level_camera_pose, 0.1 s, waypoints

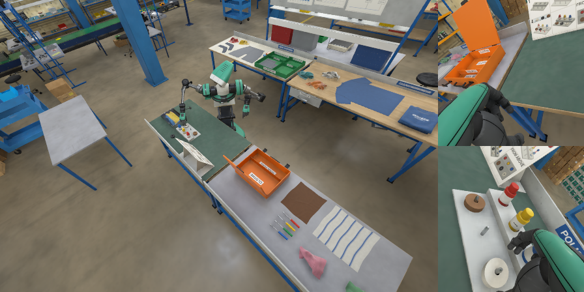R -614 1582 1695, 0 100 0, -11 0 -99, 71, tips 15 4 124, 24 90 125, 6 90 125, -10 40 66, -21 39 59. L 115 1473 1609, -19 98 -7, 14 9 99, 23, tips 15 -21 124, 15 -73 125, 6 -43 74, -10 -40 66, -21 -39 60. Base. Camera 1656, -9 78 62, 99 12 0
R346895674500600500489500401071t500500500i500500500m500500500r500500500l500500500 L529868652481598493514509599023t500500500i500500500m500500500r500500500l500500500 B500500500

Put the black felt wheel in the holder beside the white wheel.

R346890674500600500488500401075t500498500i499502500m500502500r500500499 L529869652481598494514509599022r500500499l501500498 B500499500
